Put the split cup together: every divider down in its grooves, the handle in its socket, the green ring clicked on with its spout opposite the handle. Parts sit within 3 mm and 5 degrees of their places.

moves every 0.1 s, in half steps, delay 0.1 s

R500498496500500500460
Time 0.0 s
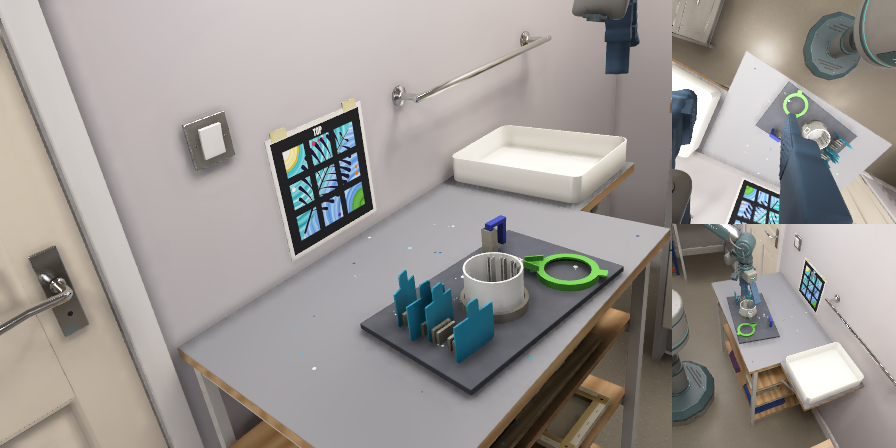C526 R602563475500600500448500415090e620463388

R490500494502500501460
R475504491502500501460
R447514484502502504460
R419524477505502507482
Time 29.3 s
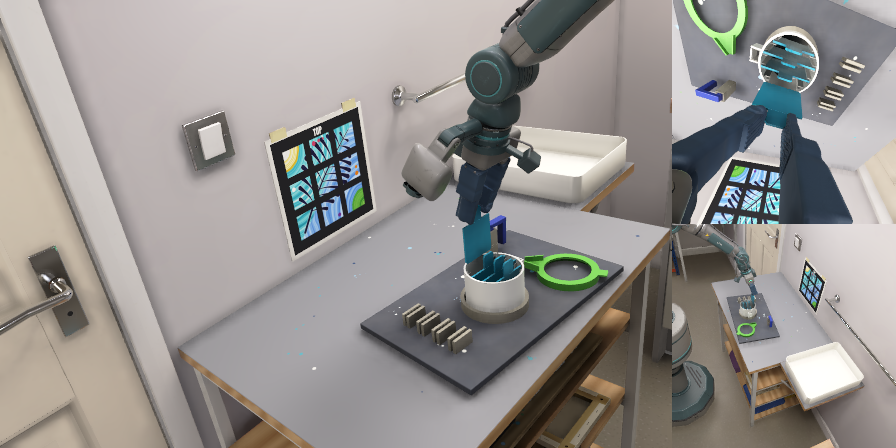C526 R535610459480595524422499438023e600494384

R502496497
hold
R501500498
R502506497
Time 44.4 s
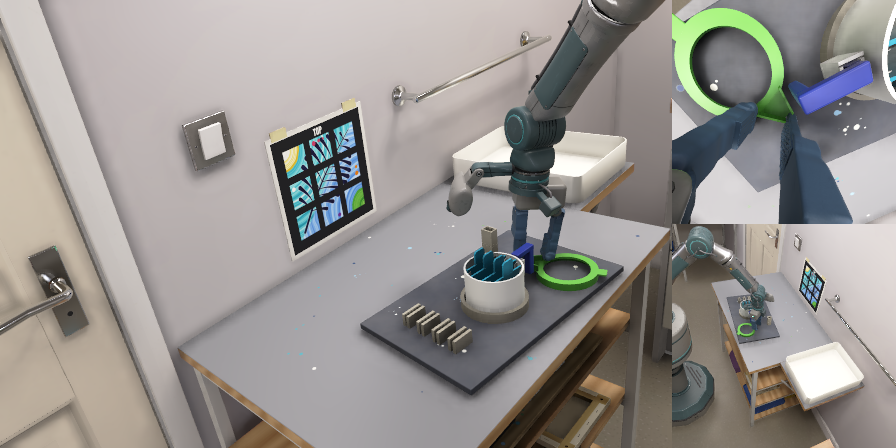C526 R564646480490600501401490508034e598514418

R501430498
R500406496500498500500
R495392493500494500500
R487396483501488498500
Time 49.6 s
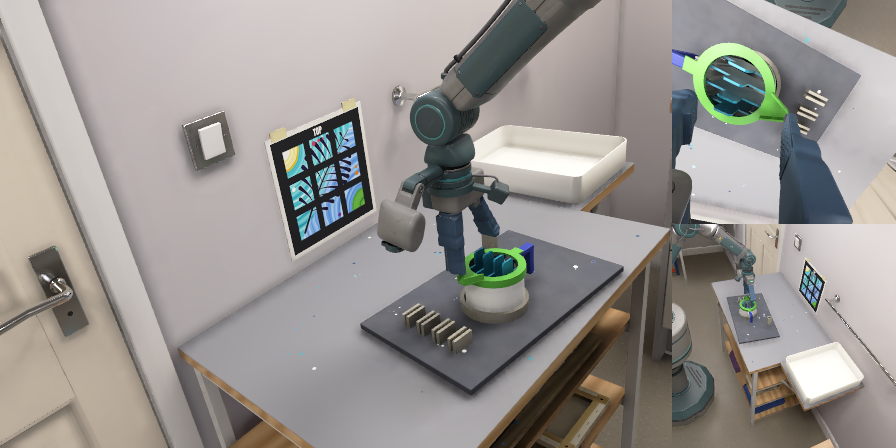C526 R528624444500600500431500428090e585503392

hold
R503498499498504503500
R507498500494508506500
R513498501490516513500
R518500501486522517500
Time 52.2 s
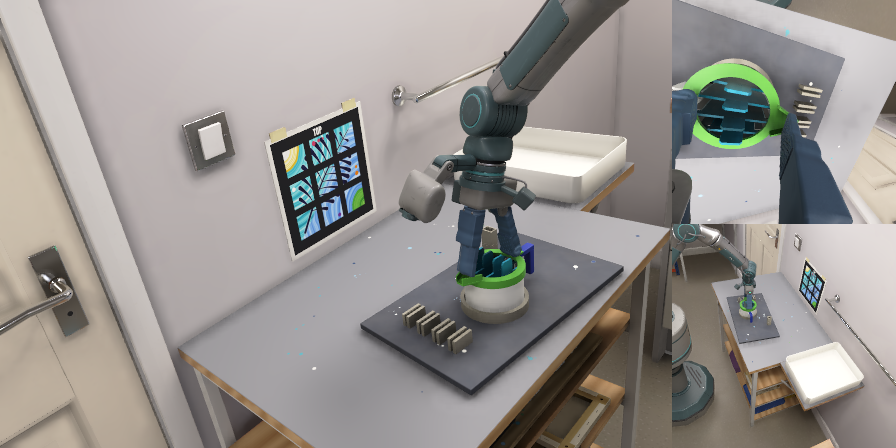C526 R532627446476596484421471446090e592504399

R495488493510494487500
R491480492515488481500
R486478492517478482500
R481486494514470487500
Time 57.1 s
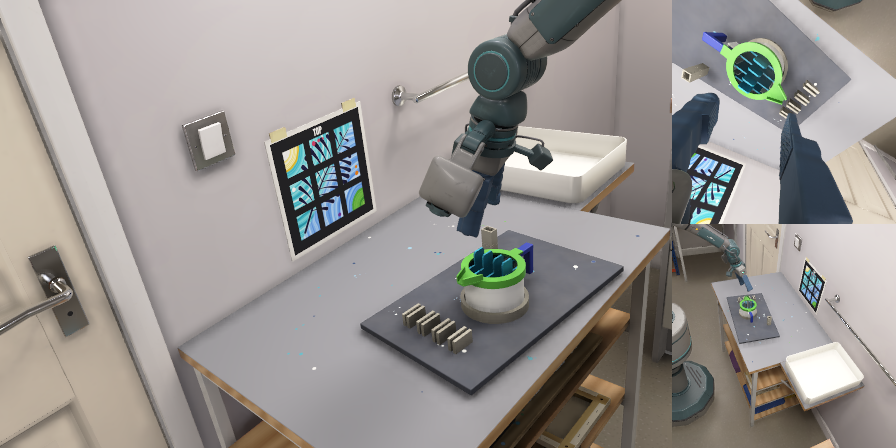C526 R533603439476595518447503415079e605490374

R507486495507500504500
R502494497
hold
hold
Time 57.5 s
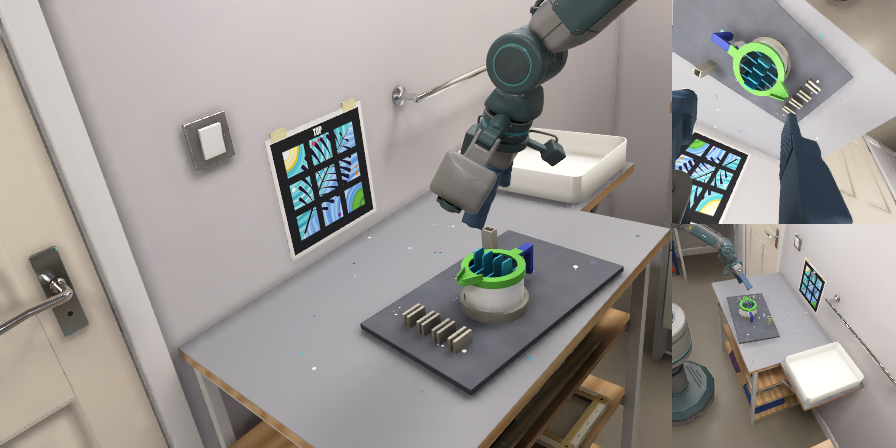C526 R534600438474594523447506415090e610489369

hold
hold
hold
hold
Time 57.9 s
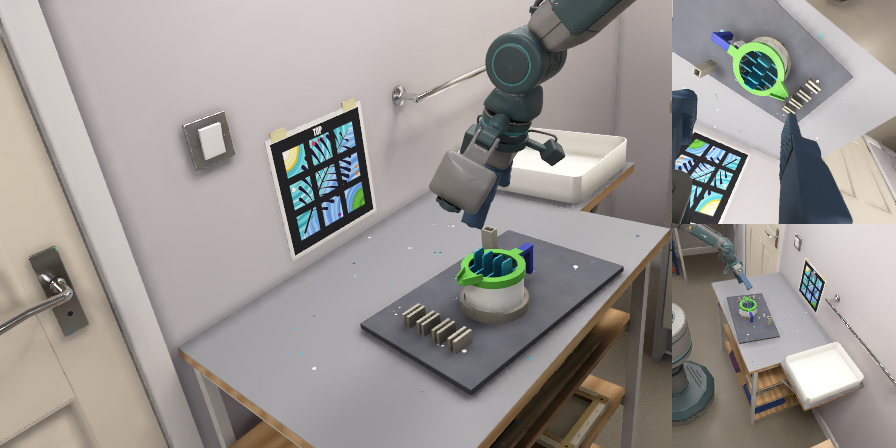C526 R534600438474594523447506415090e610489369

hold
hold
hold
hold
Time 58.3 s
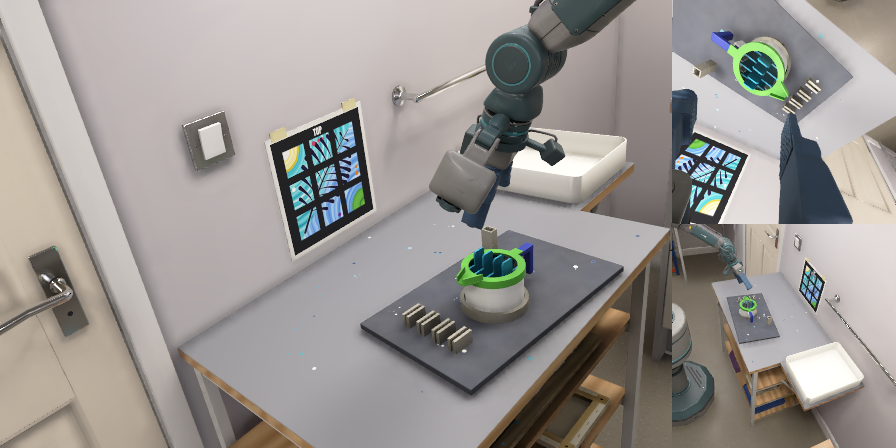C526 R534600438474594523447506415090e610489369

done
